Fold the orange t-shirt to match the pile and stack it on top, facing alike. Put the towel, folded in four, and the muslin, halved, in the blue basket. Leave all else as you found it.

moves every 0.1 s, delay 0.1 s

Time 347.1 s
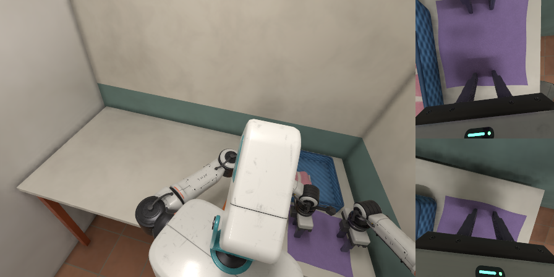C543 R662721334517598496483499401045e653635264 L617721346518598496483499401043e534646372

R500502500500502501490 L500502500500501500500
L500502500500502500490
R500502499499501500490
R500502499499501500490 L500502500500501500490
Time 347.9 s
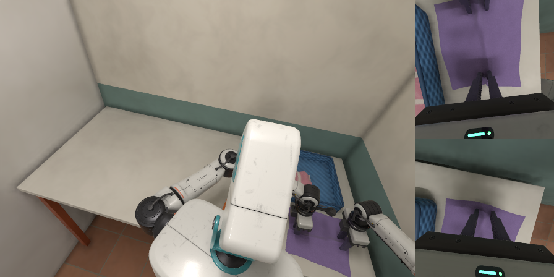C543 R662721334517599496478500402026e653635264 L617721346518598496478500402017e534646372

R501502499500502500490 L499502500500502501492
R501502499500502500490 L499503500
R501502499500501500492 L499503500500501500495
R501502500500501500492 L499503500500502501500
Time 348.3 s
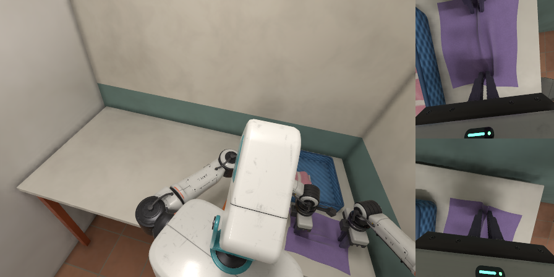C543 R662721334517599496476500403008e653635264 L617721346518598496477500403002e534646372

R501502500500502500500
L498503501500501501500
hold
hold
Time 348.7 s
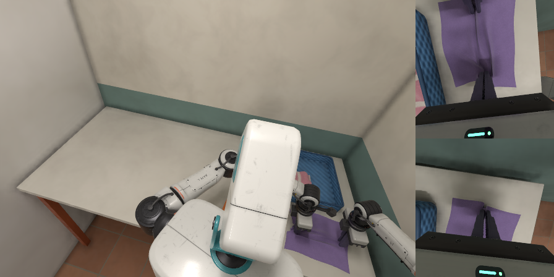C543 R662721334516599496475501403006e653635264 L617721346518598496475500403002e534646372

R501495500501500499500 L498497501502500501500
R500488502502500499500 L498489503503500500500
R499480504503499499495 L498481504503500500500
R498475505503499499500 L498475505503499500500
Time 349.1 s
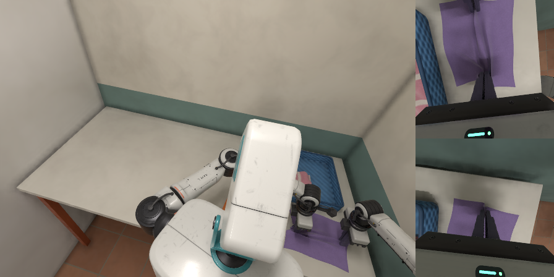C543 R662718335517599498475503403004e652634262 L616718347518598498475503403002e534643372

R499472505504499499500 L498471504504499499500
R499469505505499499500 L498469504505499499500
R498467506505498499500 L498468505505498500500e497475495
R498467506504498499500 L498467505505498500500e497476494
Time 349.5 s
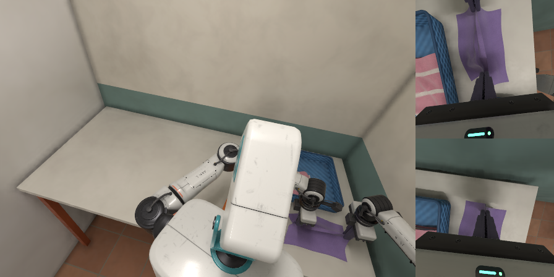C543 R661705337519598505477510403002e652631258 L615705348519598505477509403002e533633371

R498468506504499499500 L498468505505499499500
R498470506504499499500e497491494 L497469504505499499500
R499472505504499499500e497491495 L498472504504499500500
R499476504504499500500e497492496 L498476504503499500500
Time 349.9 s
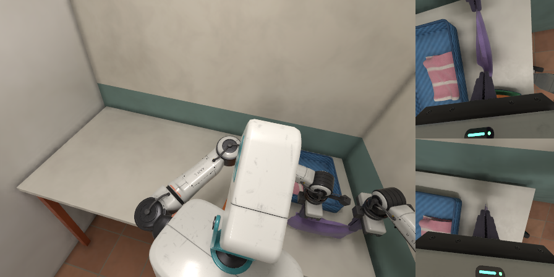C543 R660691339520597512479516404002e651627256 L614691351520597513479517404002e531625369

R499482504503499500500 L499482503503499500500
R499487503502500500500 L499487503
R500493501501500499500 L500493501501500500500
hold
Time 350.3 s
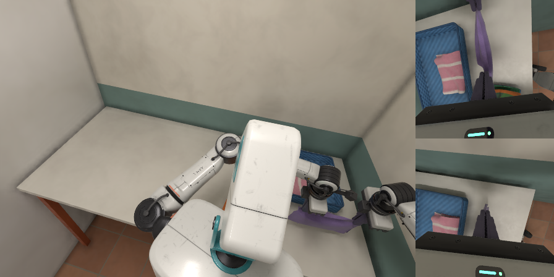C543 R659684341520597516480520404002e650625255 L614684352519597516480520404002e531622368

hold
hold
hold
hold
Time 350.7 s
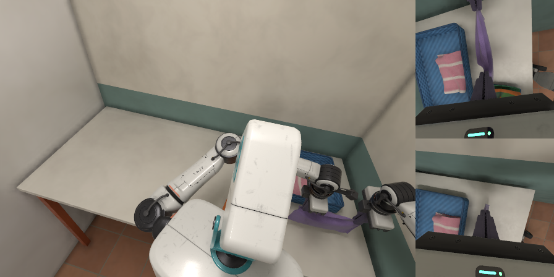C543 R659683341520597516480520404002e650625255 L614683352519597516480520404002e531622368

hold
hold
hold
hold
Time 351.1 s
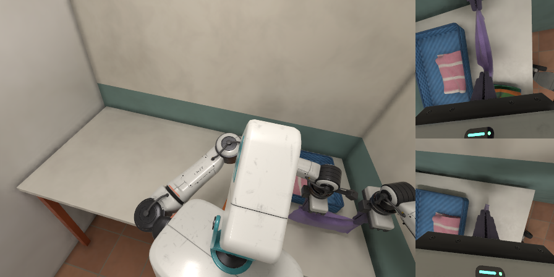C543 R659684341520597516480520404002e650625255 L614683352519597516480520404002e531622368

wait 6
R499494506503500500500 L499495506503499499500
R498489511505499500500 L497489511505499499500
R496483515507499499500 L496483515507499499500
R495481519508499498500 L496480519508499499500
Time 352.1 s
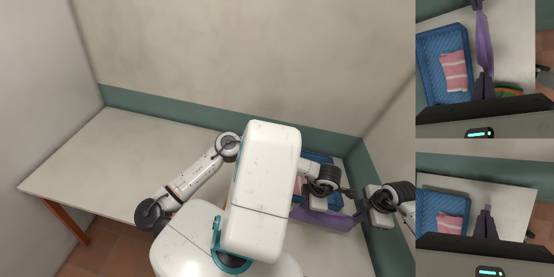C543 R659680344520596521481525405002e650624255 L613680355520596521481525405002e529619367

R495480522509498498500 L495480522509499499500
R495481524510498499500 L494481524510499499500
R495485525511499499500 L494485524510498499500
R494490526511499499500 L494489525510498499500
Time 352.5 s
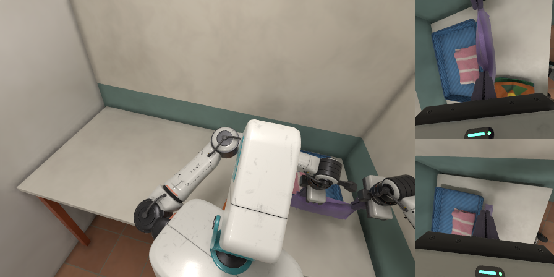C543 R656672354521591535483539409002e649623257 L611672365521591535483539409002e526613367

R494495527510498499500 L494494528510499499500
R494497529509499499500 L494498530509499499500
R494498533509499499500 L493499533509499499500
R493499536510499499500e499498515 L493499536510499499500
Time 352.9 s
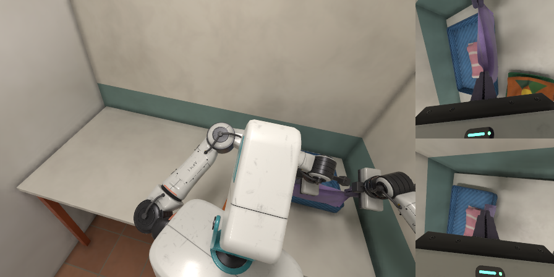C543 R653669366521585548485551415002e649623261 L607669377521585548485551416002e521611370

R493499538510499499500e498497517 L493499538510499500500
R493499539510499500500 L493499539510499500500
R493499541510499500500 L493499541509499500500
R493499541510499499500 L493499541509499500500
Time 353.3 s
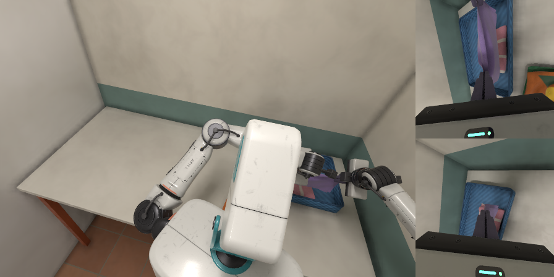C543 R649669383520578560486563423002e648623270 L604669394521577561486564424002e517611374

R493499540510500499500 L493499540509499500500
R494499539510500500500 L494499539509500499500
R495499537509499499500 L494499537509500499500
R496499535508499499500 L495500535508500499500
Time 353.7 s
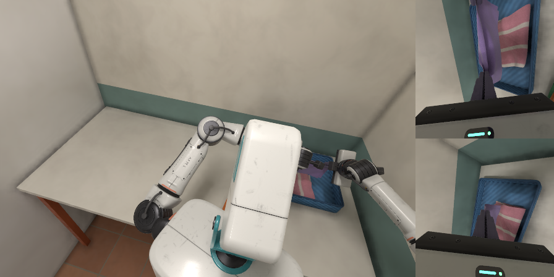C543 R646669400520569570487573433002e646625281 L600669412520568570487573433002e513612378

R497501534508500499500e494503521 L497502533507500500500
R498504533508500499500 L497504533507499499500
R498507533508500499500 L497507533508499499500
R499511533508500499500 L498510533508500499500
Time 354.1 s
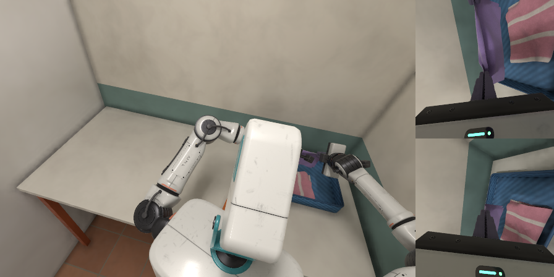C543 R644670415520560577488580441002e643628291 L598670426520560578488580441002e511615381

R499513533508500499500 L499513533507500499500
R499515533508500499500 L498515533507500499500
R499516531507500498500 L498516531507500499500
R500516528507500498500e490517522 L499516528506500499500
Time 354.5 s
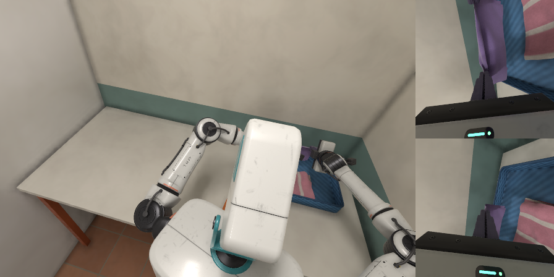C543 R643676430520551583489586450002e639635301 L597676441521551584489586451002e511621384

R500514525506501499500 L499514525505500499500
R500513521505501499500 L499513521505501499500
R500510517504500499500 L499510517504500499500
R501507512503500500500 L500507512503500499500
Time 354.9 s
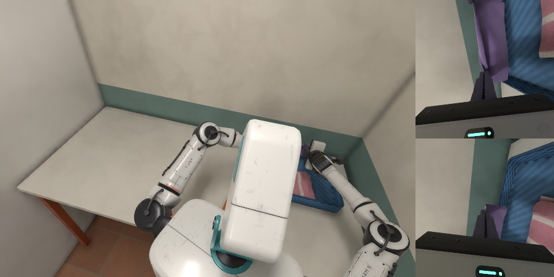C543 R642682440521544587490590457002e634642308 L596682451521544587490590457002e512627386

R501503506502500500500 L500503506e502501499
hold
R500499500
hold
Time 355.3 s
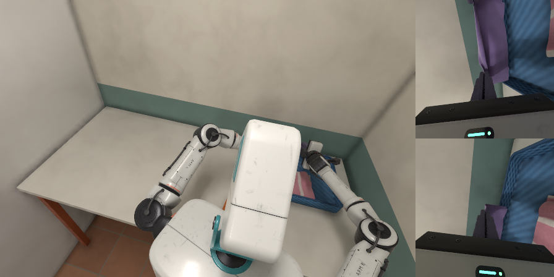C543 R642684443521542588490591459002e634644309 L596683454522542588490591459002e512627386

hold
hold
hold
hold
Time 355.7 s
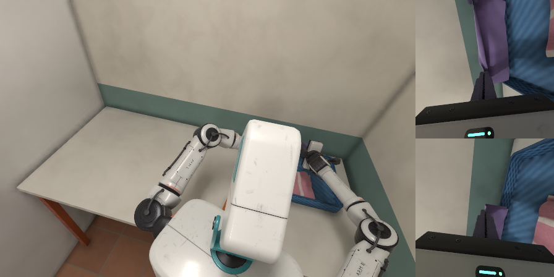C543 R642683443521542588490591459002e634644309 L596683454522542588490591459002e512627386

hold
hold
hold
hold
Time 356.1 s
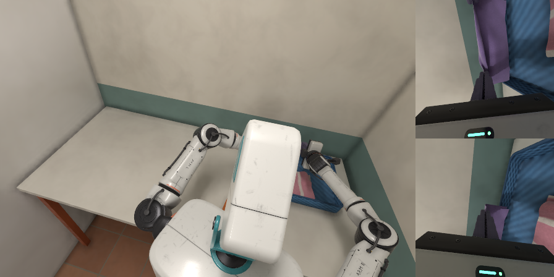C543 R642683443521542588490591459002e634644309 L596683454522542588490591459002e512627386

hold
hold
hold
hold
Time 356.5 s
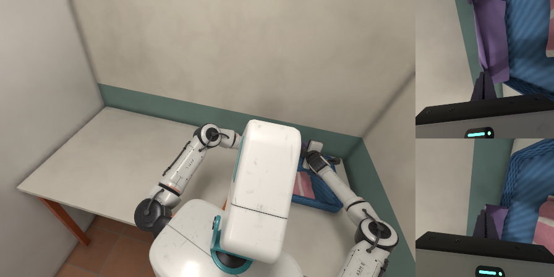C543 R642683443521542588490591459002e634644309 L596683454522542588490591459002e512627386

hold
hold
hold
hold
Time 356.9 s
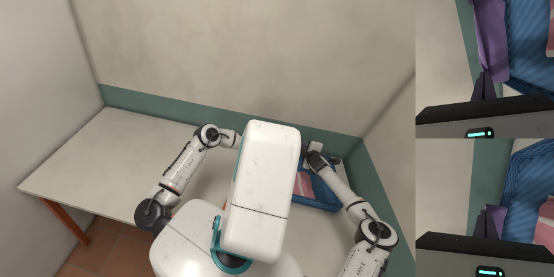C543 R642683443521542588490591459002e634644309 L596683454522542588490591459002e512627386

hold
R501503503 L501504503
R502507507 L502507507
R503510511501500500500 L503510511
R504511512 L503511512501500500500
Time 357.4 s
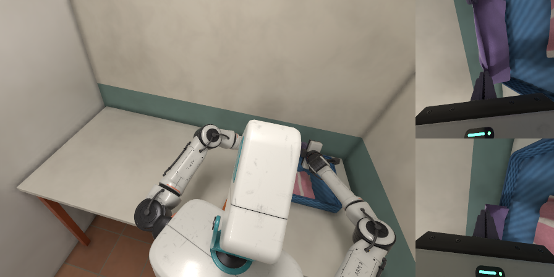C543 R642685445521542588490591459002e631646312 L597685456521542588490591459002e514630386

R503512512 L503513512
R504512512501501499500 L503512512
R503512509 L503512509501500500500
R502510506501500500500 L502510506
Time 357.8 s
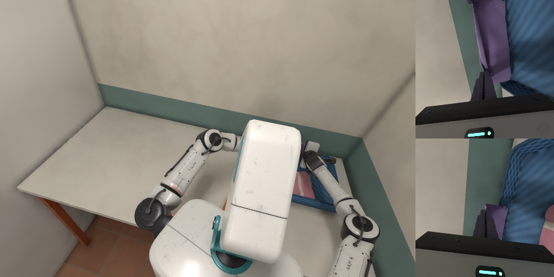C543 R643691450522541589490591460002e626651317 L598691461521541589490591460002e516635386

R500509501500500500500e497502503 L500509500500500500500
R499507496498500500500 L498507496498500500500
R498506491497500501500 L497507491497500500500
R497507487495500502500 L496506488496500501500
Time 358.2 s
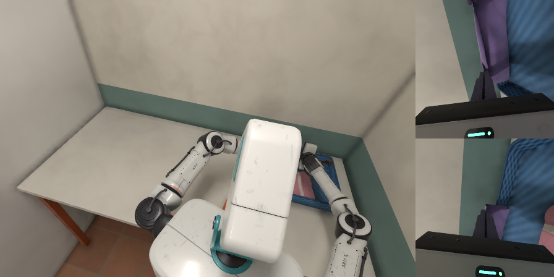C543 R643694450522542588490591459002e626651317 L598694461521542588490591459002e516637386

R496507485494500502500 L496507485494500502500
R495506483494500502500 L495506484493500502500
R496507483494500502500 L496507484494500502500
R496508484493500502500 L496508485494500502500
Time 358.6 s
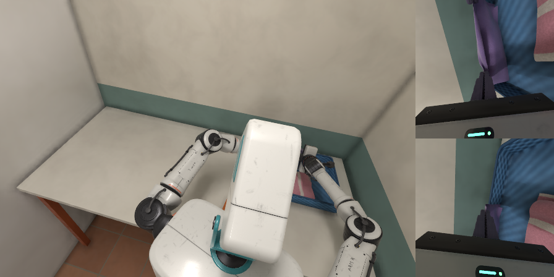C543 R642697443521550584488587451002e631647312 L596698454521550584488586451002e514634387

R496510486493500502500 L496509486493500502500
R496510487493500502500 L496509487493500502500
R496510487493500502500 L496511486493500502500
R496510487493500502500 L496511487493500502500
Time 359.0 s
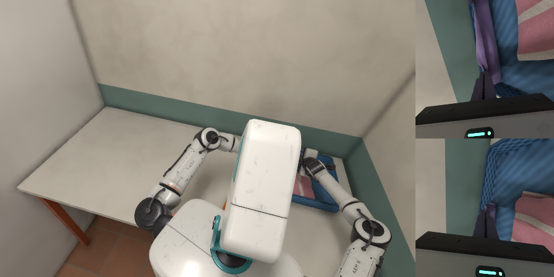C543 R640702437519559578486581443002e633646310 L595702448519559578486581443002e512633388

R497511487493500502500 L496511488493500502500
R497511488493500501500e501497497 L497511488493500502500
R497511489494499501500e500495500 L497511488494500502500
R497511489494500502500e500496499 L497511489495499502500
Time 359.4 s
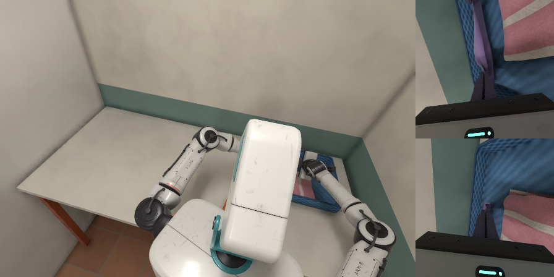C543 R639706431518567572484574435002e633644310 L594706442518567572484574435002e511634388

R497510489495500502500e502500498 L497511490495499502500
R497510490495500501500 L497510490495500501500
R497509492495500501500 L497508492496500501500
R498507494496500501500 L498507495497500501500
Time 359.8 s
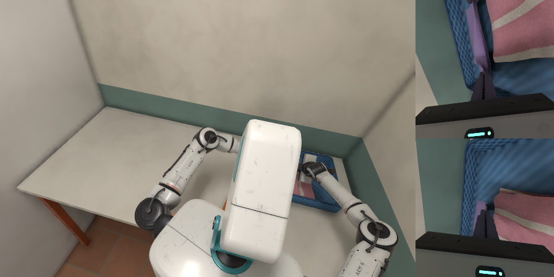C543 R638711427516573567483569429002e634644309 L592711438516573567483569429002e511635389

L500504497
L500501499499500500500
hold
hold
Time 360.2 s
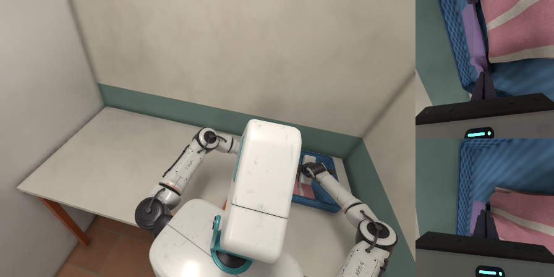C543 R638712426516574565483567428002e634644309 L592712436516574565482567428002e511635389

hold
R500500499499500500500 L499500497499500500500
R499500498498500501500 L497500494497500501500
R499500498497500501500 L496500492495500502500
R499500497497500501500 L496500491495500502500
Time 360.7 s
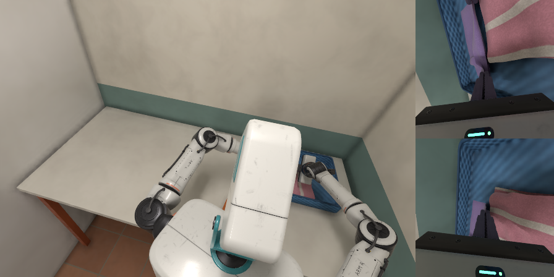C543 R637712425515576563482565426002e634644310 L591712435515576563482564426002e510635389

R499500497497500501500 L496501492495500501500
R500499497497500501514 L497500494496500501507
R500499498498500500506 L498499496497500501500
R501499498498500500513 L499499498498500501514
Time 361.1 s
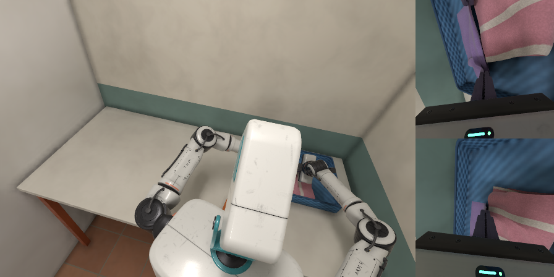C543 R637712424514579560481562424002e633644310 L590712431514581557481559422002e509634390

R500498499 L499499499
R499497499499500500500 L500498499499500500500
R499494497 L500494497
R498490495499500500507 L499490495499500500500
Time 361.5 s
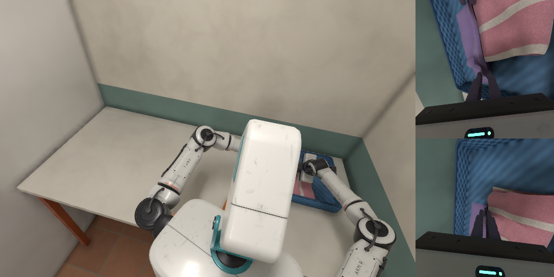C543 R637711423514580559482560422016e633643310 L590711431514582556481557421016e509634390

R498486492499500501500 L498487493
R497485491499500501500 L497485492499500501500
R498487492 L498486493e499488497
R498490494 L499490494
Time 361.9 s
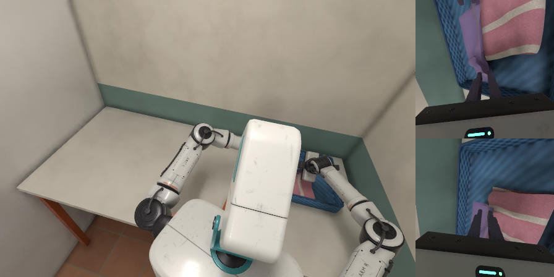C543 R636705420514581558481559422017e635639307 L589705428514583555480556420016e507629389

R499494497 L499495497
hold
L500500500
hold
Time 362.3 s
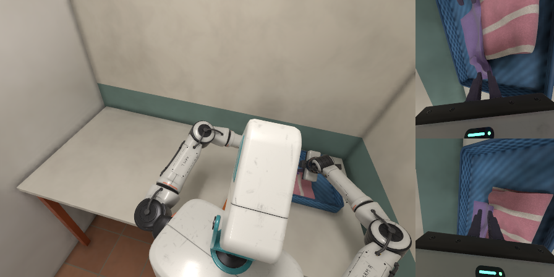C543 R636703419514581557481559422017e636638306 L589704427513583555480556420016e507628389

hold
hold
R501499502500498498503 L500499502499497498503
R501498504500495496504 L500498504499494496504
R501498506499492494500 L501498505499492495500
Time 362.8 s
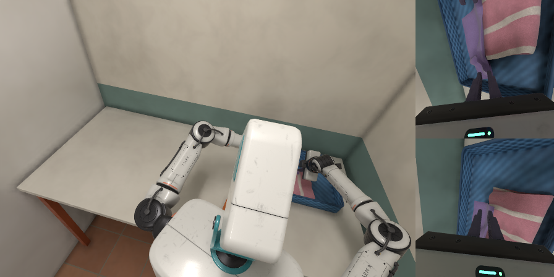C543 R636702419514580558486560421017e635638306 L589703427513583555485556419016e507628389

R502497507499490493505 L501498506499490494505
R502497508500489491500 L501497506498489492500
R502496509500489490500 L501496507498488491500
R502496510500488490500 L501496508498487491500
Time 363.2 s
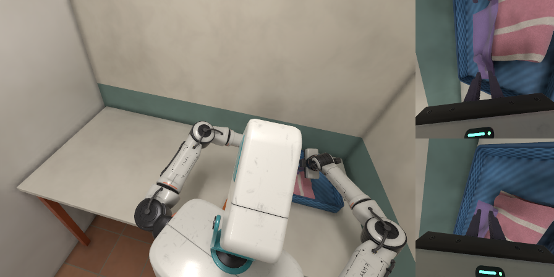C543 R637701423515579560506560420022e634638308 L589702430514582555505555416021e507629389

R503496511500487490503 L502496508498486491500
R503496511500486489500 L502496508498486491500
R502495510500486488500 L502496508498486490503
R502496510500487488500 L502496508498486490500
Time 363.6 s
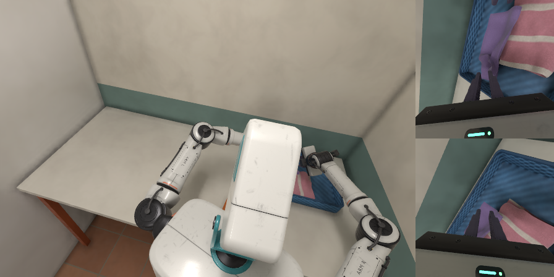C543 R638699428515576563533556424025e632640310 L590700434514582555531550419021e507630389

R503497510500488489503 L502497508498486491505
R502498509500488489500 L502498507498487491500
R502499508500489489500 L502499507498488491500
R501500508500489490500 L501500507498488492500
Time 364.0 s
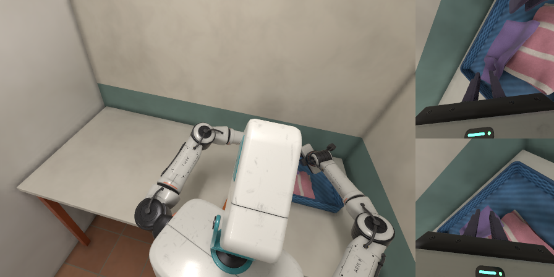C543 R639698432516573566555549432028e630641312 L591699437514582556553541426026e508631390

R501501508500489490500 L502502506498488492500
R501503507500490489500 L502503506498488492500
R501504507499490489504 L502504506498487491503
R501505507499489489500 L502505506498487491500
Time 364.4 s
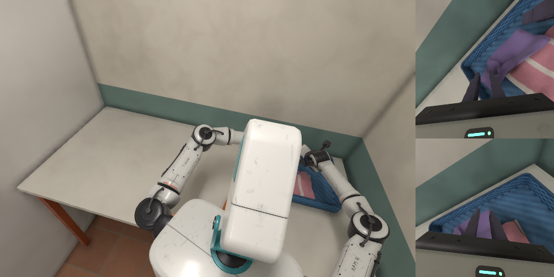C543 R639699435517571568573538443028e629643314 L591700440514582556571531437026e509633390

R500506508500488488505 L502506505497487491504
R500507508500489488500 L502506505497487491500
R500508507499490489500 L501507506498488492500
R500509506499490489500 L501508506498488492500
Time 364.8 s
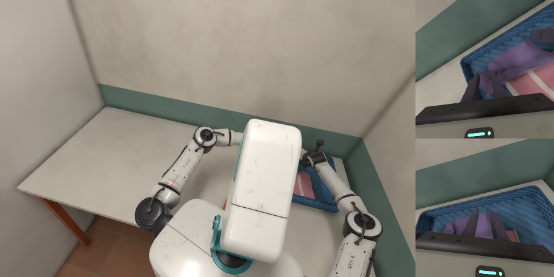C543 R639702438517568571587524456033e627645316 L592703442514582556586518452030e510636390

R500509506500490489500 L502507505498488492500
R500507506500491490503 L502507504498489493500
R500507506499492491500 L501507505499490493504
R500507505499493492500 L501506504499492494500
